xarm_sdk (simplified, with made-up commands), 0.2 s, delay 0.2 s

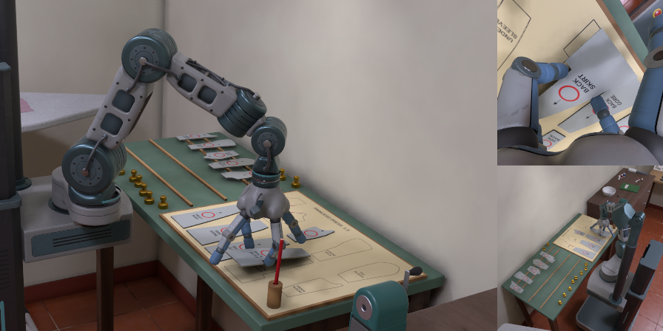R 321 -386 36, 0 1 -100, -4 100 1, 53, tips 0 -36 158, 111 0 148, 0 36 157, -112 0 148. Base. Camera -473 -1566 770, 50 79 -35, 86 -51 7
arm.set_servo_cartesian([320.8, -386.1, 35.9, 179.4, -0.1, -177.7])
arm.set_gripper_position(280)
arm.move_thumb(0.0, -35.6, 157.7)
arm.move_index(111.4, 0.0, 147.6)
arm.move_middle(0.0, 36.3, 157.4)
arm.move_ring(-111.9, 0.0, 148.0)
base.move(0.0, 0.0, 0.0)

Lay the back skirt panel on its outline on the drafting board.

arm.set_servo_cartesian([320.0, -395.4, 18.3, 179.9, 0.0, -177.8])
arm.set_gripper_position(201)
arm.move_thumb(0.0, -32.0, 156.8)
arm.move_index(111.5, 0.0, 147.5)
arm.move_middle(0.0, 30.7, 155.9)
